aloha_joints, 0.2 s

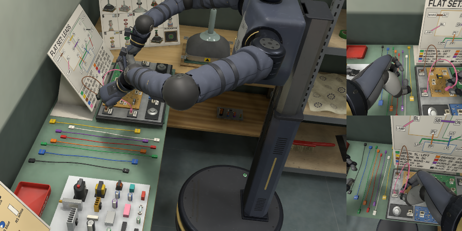R joints 65 34 -77 102 59 -70 95, 521 -28 946, -27 52 -81, 87 -22 -44, 0, tips 15 36 124, 17 54 126, 7 45 63, -10 43 56, -22 42 51. L joints 96 47 -119 108 -125 38 -68, 555 121 962, -5 -57 -82, -93 -27 25, 15, tips 18 -26 106, 17 -68 108, 6 -44 74, -10 -40 66, -21 -39 60. Torso joints 756. Base. Camera 308 1279 1899, 1 -76 -65, -99 -8 7
[1.669, 0.813, -2.070, 1.885, -2.184, 0.660, -1.180, 0.15, 0.018, -0.026, 0.106, 0.017, -0.068, 0.108, 0.006, -0.044, 0.074, -0.010, -0.040, 0.066, -0.021, -0.039, 0.060, 1.126, 0.588, -1.345, 1.776, 1.034, -1.216, 1.657, 0.00, 0.015, 0.036, 0.124, 0.017, 0.054, 0.126, 0.007, 0.045, 0.063, -0.010, 0.043, 0.056, -0.022, 0.042, 0.051, 0.756, 0.000, 0.000, 0.000]

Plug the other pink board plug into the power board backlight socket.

[1.694, 0.738, -2.097, 1.791, -2.018, 0.632, -1.336, 0.15, 0.018, -0.026, 0.106, 0.017, -0.068, 0.108, 0.006, -0.044, 0.075, -0.010, -0.040, 0.066, -0.021, -0.039, 0.059, 1.110, 0.613, -1.414, 1.825, 0.810, -1.155, 1.583, 0.00, 0.016, 0.046, 0.121, 0.018, 0.043, 0.121, 0.007, 0.045, 0.063, -0.010, 0.044, 0.055, -0.021, 0.041, 0.051, 0.756, 0.000, 0.000, 0.000]
